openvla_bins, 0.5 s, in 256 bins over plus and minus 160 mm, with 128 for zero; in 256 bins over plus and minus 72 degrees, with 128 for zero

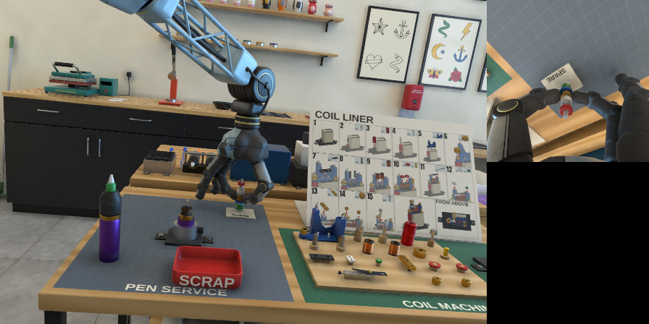R -11 90 934, -10 97 23, -84 -21 50, 17, tips 0 -24 158, 30 94 176, 0 16 160, -30 94 176. Base. Camera 334, 11 -97 -22

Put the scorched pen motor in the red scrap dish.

128 128 128 128 128 128 62 128 122 128 128 145 118 128 137 128 128 144 119 128 128 128
